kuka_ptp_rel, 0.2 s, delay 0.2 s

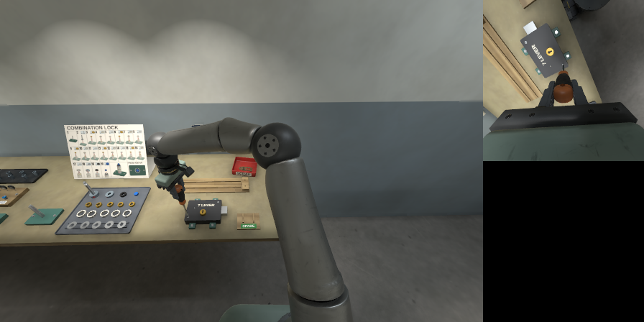R joints -11 46 53 84 -38 70 0, 460 396 207, -1 -2 -100, -94 35 0, 31. Torso joints 529. Camera 17 150 750, 76 1 -65, 1 -100 0

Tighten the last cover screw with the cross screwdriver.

PTP_REL {A1 -2.74, A2 -2.23, A3 -5.94, A4 0.25, A5 5.44, A6 -2.24, A7 22.16}
GRIP(22.4)
